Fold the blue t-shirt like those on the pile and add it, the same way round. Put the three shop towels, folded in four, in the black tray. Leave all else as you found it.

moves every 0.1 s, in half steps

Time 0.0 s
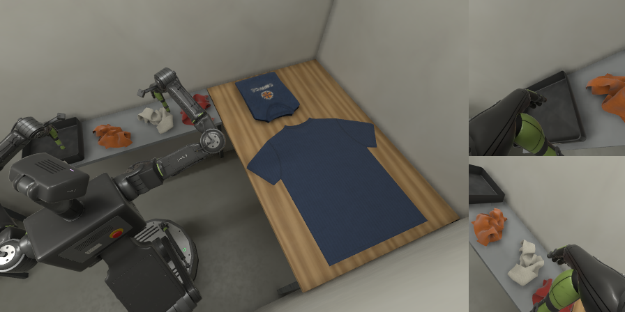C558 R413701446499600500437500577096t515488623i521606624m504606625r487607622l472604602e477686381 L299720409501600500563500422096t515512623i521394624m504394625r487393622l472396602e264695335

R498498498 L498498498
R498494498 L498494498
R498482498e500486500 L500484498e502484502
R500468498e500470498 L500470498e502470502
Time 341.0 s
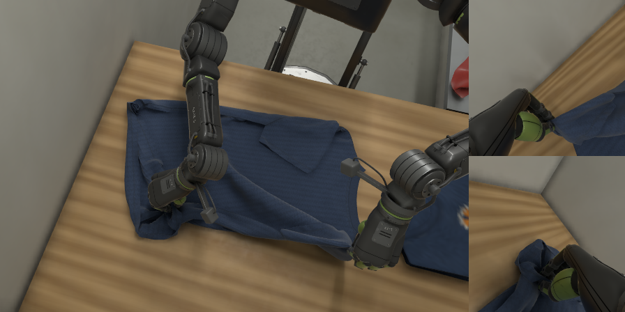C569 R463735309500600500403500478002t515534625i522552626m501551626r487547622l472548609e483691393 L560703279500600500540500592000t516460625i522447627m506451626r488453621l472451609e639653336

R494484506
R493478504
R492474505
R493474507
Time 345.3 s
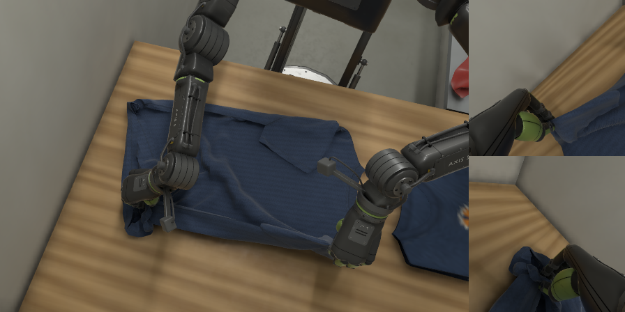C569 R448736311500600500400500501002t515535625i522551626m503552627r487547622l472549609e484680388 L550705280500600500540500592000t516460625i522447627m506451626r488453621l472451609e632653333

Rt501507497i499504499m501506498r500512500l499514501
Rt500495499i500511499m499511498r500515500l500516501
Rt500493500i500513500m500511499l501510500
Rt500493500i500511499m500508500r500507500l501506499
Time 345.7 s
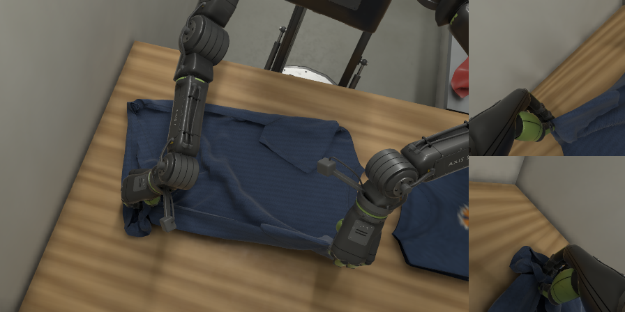C569 R448736311500600500400500501012t515533624i521559625m504561625r487560622l472563610e484680388 L550705280500600500540500592000t516460625i522447627m506451626r488453621l472451609e632653333

Rt500495500i500504500m500502500r500503500
Ri500499500
Ri500500501
Rt500506500i500500499r500496500l500496500
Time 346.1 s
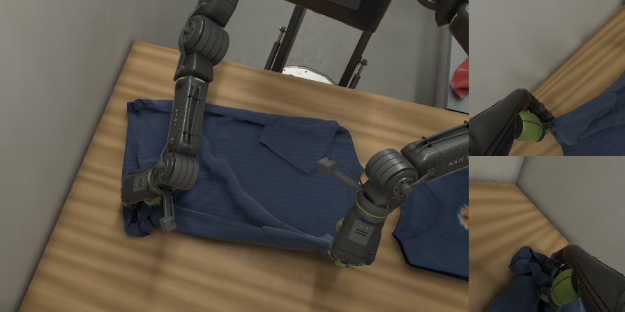C569 R448736311500600500400500501023t515527624i521565626m504565625r487565622l472567609e484680388 L550705280500600500540500592000t516460625i522447627m506451626r488453621l472451609e632653333

Rt501511498i500498499m500499500
Rt501512497i500496498m500498499
Rt500508498i500497499
Rt500502500i500499500m500499500l500499500
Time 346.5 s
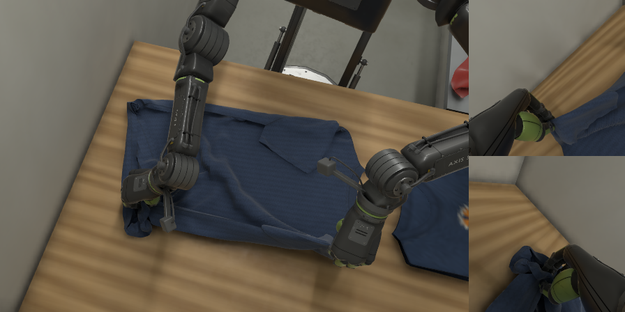C569 R448736311500600500400500501009t516538622i521563624m504563624r487561622l472563609e484680388 L550705280500600500540500592000t516460625i522447627m506451626r488453621l472451609e632653333

Rt500499501i500501501
Rt500498501r500499500
Rt500498500r500498500l500499500
Rt500498500l500498500
Rt500498501
Rt500498501
Rt500498501
Ri500501500
hold
R496498505500498500500t500499500
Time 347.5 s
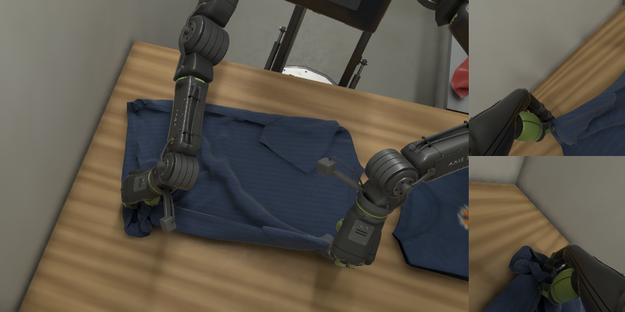C569 R448736311500600500400500500015t515534624i521564625m504563625r487559622l472560609e484680388 L550705280500600500540500592000t516460625i522447627m506451626r488453621l472451609e632653333

R493498507
R488498508500496500500
R483498511500494500500
R480496513500494500500
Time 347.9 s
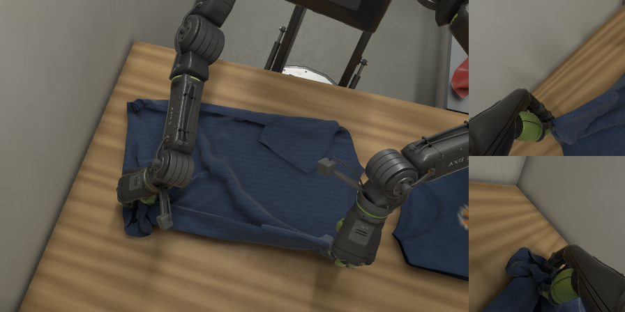C569 R445736312500600500400500497016t515533624i521564625m504563625r487559622l472560609e481681389 L550705280500600500540500592000t516460625i522447627m506451626r488453621l472451609e632653333

R478498514500494500500
R477498512498492501500
R477498512498492501500t500496500m500502500r500506500l500506500e472506516
R477496512500492500500
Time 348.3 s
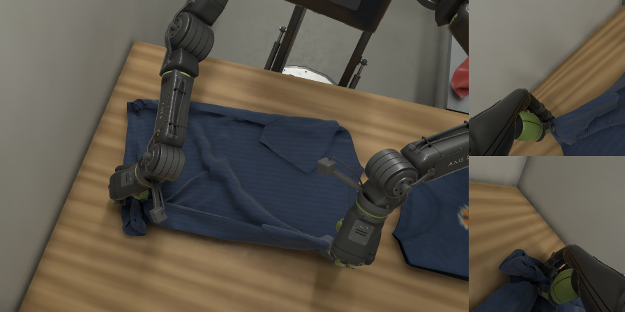C569 R440736314499600500400499491019t515530624i521564625m504564625r487562622l472564609e476684393 L550705280500600500540500592000t516460625i522447627m506451626r488453621l472451609e632654333

R477496512500492500500t500496500
R477498512499492498500
R477498512499492498500t500501500
R477498512500492500500t500501500
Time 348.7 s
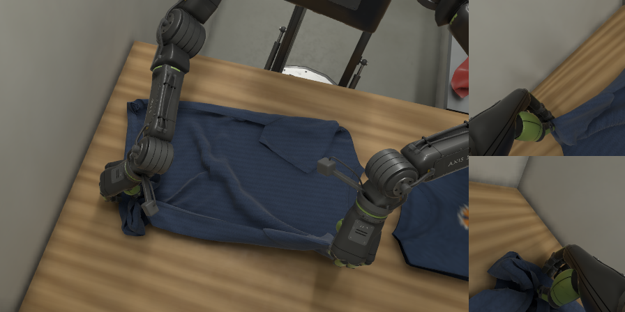C569 R435736316500600500401500485021t515529624i521564625m504565625r487565622l472566609e471685396 L550705280500600500540500592000t516460625i522447627m506451626r488453621l472451609e632654333

R478498514500492500500
R478498514500492500500
R477496512500492500500
R479496511500490500500
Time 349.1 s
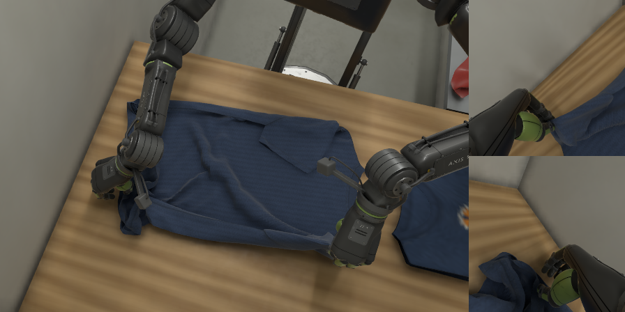C569 R430736318500600500402500479021t515529624i521564625m504565625r487565622l472566609e467686400 L550705280500600500540500592000t516460625i522447627m506451626r488453621l472451609e632654333

R477498512498490501500
R478500514498490501500
R478498514500492500500
R479498511500492500500
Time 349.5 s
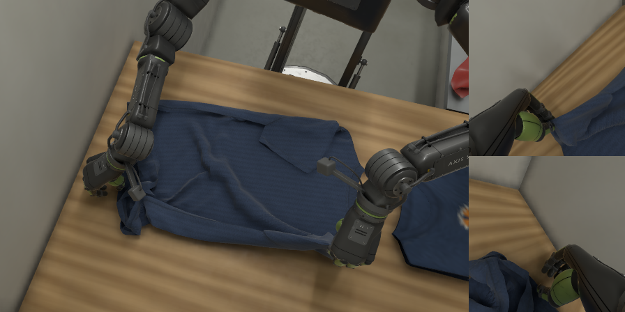C569 R425736320500600500404500473021t515529624i521564625m504565625r487565622l472566609e463688404 L550705280500600500540500592000t516460625i522447627m506451626r488453621l472451609e632654333

R480498510500492500500
R485498510499492498500
R488498510
R493498507500498500500
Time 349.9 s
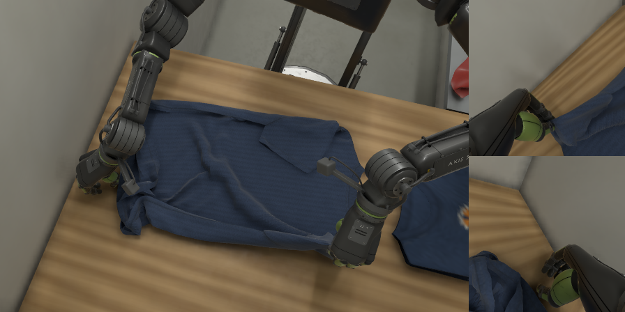C569 R422736321500600500405500468021t515529624i521564625m504565625r487565622l472566609e460688406 L550705280500600500540500592000t516460625i522447627m506451626r488453621l472451609e632654333

hold
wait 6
R501496502
hold
hold
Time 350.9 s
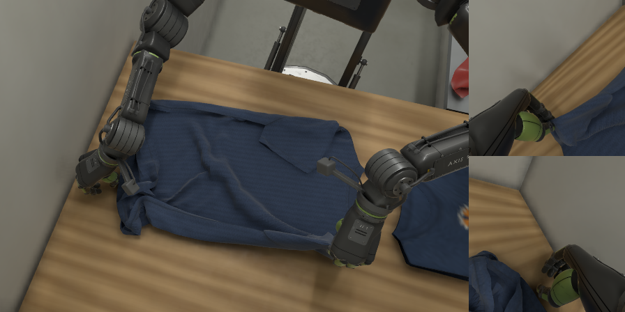C569 R422736321500600500405500468021t515529624i521564625m504565625r487565622l472566609e460688406 L550705280500600500540500592000t516460625i522447627m506451626r488453621l472451609e632654333

R502496503500498500500t500498500i500502500m500502500r500503500l500503500
R504484502500496500500t500493500i500507500m500507500r500507500l500508500
R506470501500492500500
R509456499498488501500
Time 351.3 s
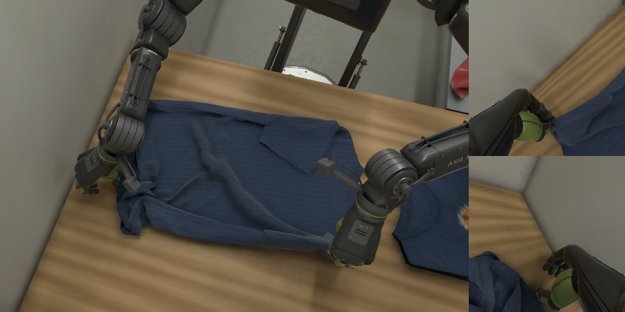C569 R423732321500600500407500464033t515523624i521571625m504571625r487571622l472574609e459688407 L550705280500600500540500592000t516460625i522447627m506451626r488453621l472451609e632654333

R513450499500484500500
R517452496499482498500
R517462494499478498500
R520472494500476500500
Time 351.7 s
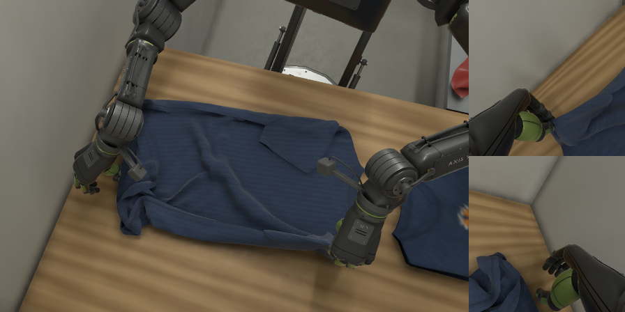C569 R426723320500600500413500450034t515522624i521571625m504572625r487572622l472574609e457686409 L550705280500600500540500592000t516460625i522447627m506451626r488453621l472451609e632654333

R520478494500476500500
R522482493500476500500
R522484493500474500500
R523484492500474500500e493492504
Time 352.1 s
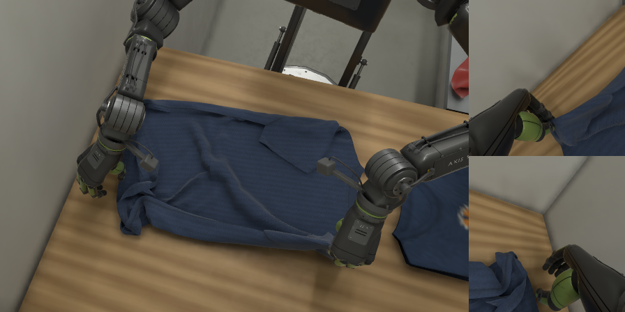C569 R431720318500600500424500435034t515522624i521571625m504572625r487572622l472574609e455686410 L550705280500600500540500592000t516460625i522447627m506451626r488453621l472451609e632654333

R523486492499476498500
R525486491499476498500
R525488491500474500500
R527490490500474500500
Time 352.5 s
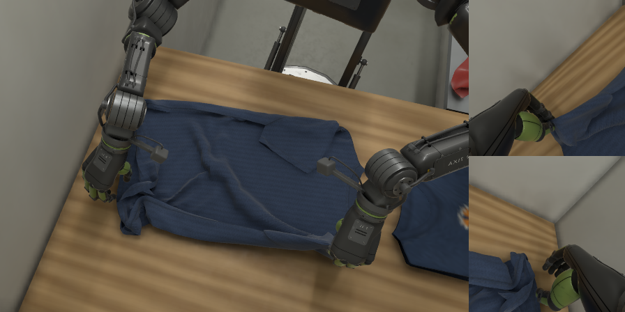C569 R436718316500600500436500423034t515522624i521571625m504572625r487572622l472574609e454685411 L550705280500600500540500592000t516460625i522447627m506451626r488453621l472451609e632654333

R528492489500476500500
R527492490499478498500
R525494491499480498500
R520496494500484500500
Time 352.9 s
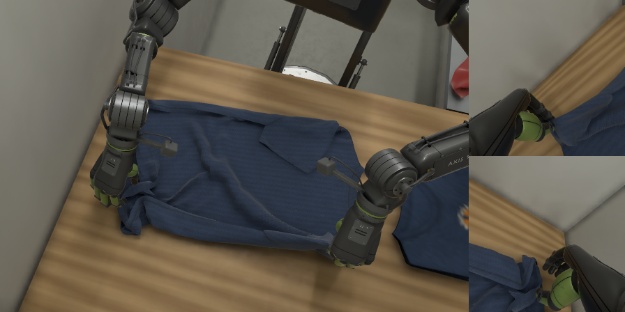C569 R442717313500600500451500413034t515522624i521571625m504572625r487572622l472574609e455685410 L550705280500600500540500592000t516460625i522447627m506451626r488453621l472451609e632654333

R516498495500488500500
hold
hold
R500496504
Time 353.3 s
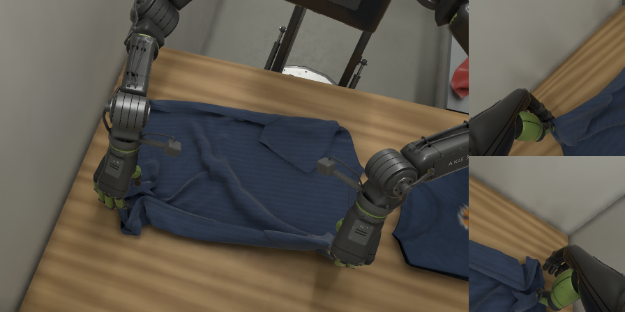C569 R443717312500600500454500411034t515522624i521571625m504572625r487572622l472574609e455685409 L550705280500600500540500592000t516460625i522447627m506451626r488453621l472451609e632654333

hold
R499498503500498500500
hold
R501498502
hold
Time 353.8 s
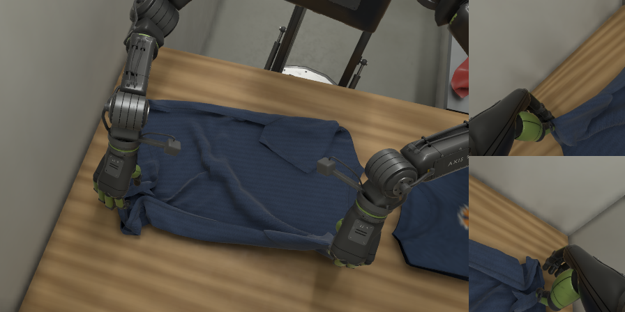C569 R443717312500600500455500411034t515522624i521571625m504572625r487572622l472574609e455685409 L550705280500600500540500592000t516460625i522447627m506451626r488453621l472451609e632654333

L502496506 B502500500
L505496511 B504500500
L507498515 B507500500
L507500519 B510501500
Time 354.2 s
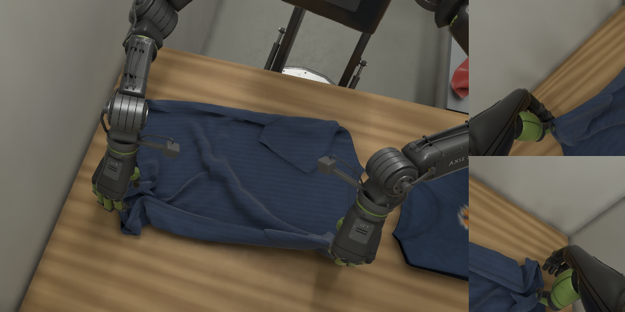C569 R443717311500600500455500411034t515522624i521571625m504572625r487572622l472574609e455685408 L551705281500600500540500592000t516460625i522447627m506451626r488453621l472451609e632654332

L508498523e512496504 B512501499
L512498526e516490506 B513501499
L513498527500498500500e516492506 B514501500
L512498530e516498506 B515501500
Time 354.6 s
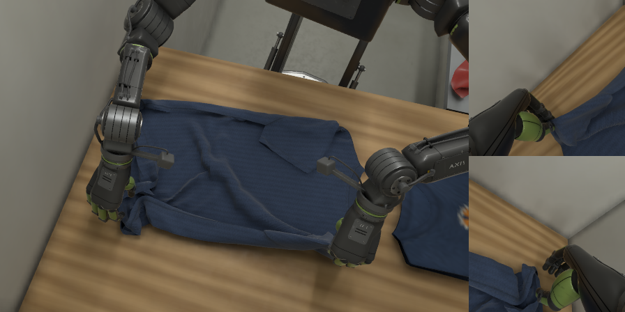C569 R440717305500600500455500411034t515522624i521571625m504572625r487572622l472574609e452685403 L550705280500600500539500592000t516460625i522447627m506451626r488453621l472451609e634652328

L513496527e516500506 B514501499
L511496524e509502503 B513501499
L509496521 B511500500
L506498517 B509500500
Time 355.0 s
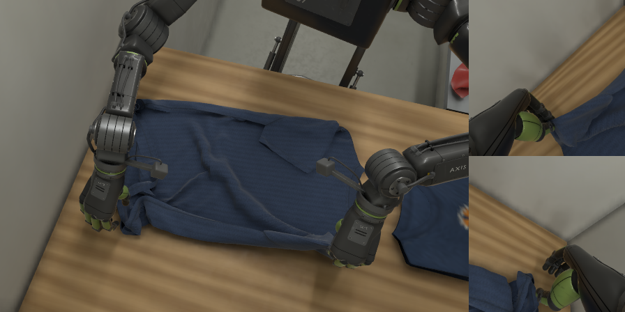C569 R438717300500600500455500411034t515522624i521571625m504572625r487572622l472574609e450684398 L550705280500600500539500592000t516460625i522447627m506451626r488453621l472451609e635652324

L504500514 B506500500
L504496509
hold
hold
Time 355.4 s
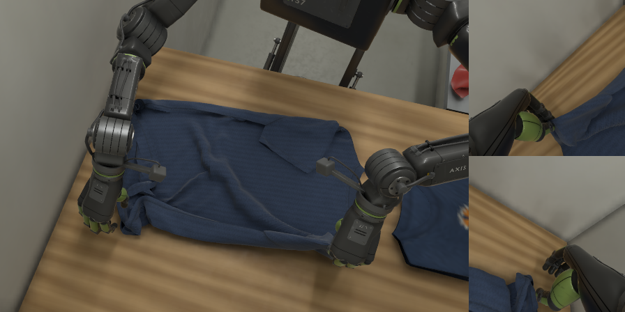C569 R437717300500600500455500411034t515522624i521571625m504572625r487572622l472574609e449684397 L550705280500600500539500592000t516460625i522447627m506451626r488453621l472451609e635653323

hold
hold
hold
hold
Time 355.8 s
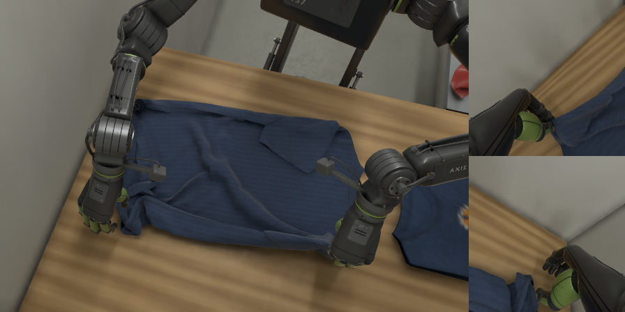C569 R437717300500600500455500411034t515522624i521571625m504572625r487572622l472574609e449684397 L550705280500600500539500592000t516460625i522447627m506451626r488453621l472451609e635653323

hold
R503504501t500498500i500502500m500502500r500502500l500502500
R503512498500498500500
R507522496500496500500
R510528493500494500500
